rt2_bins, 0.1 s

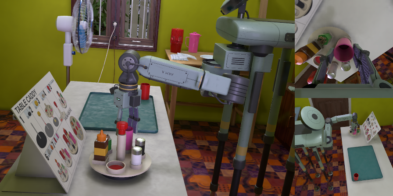R 608 336 922, 0 0 -100, -73 -69 0, 52. Base. Camera 606 1415 1401, -6 -95 -31, -100 4 7

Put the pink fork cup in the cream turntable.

0 128 128 128 128 128 128 118 128 128 128
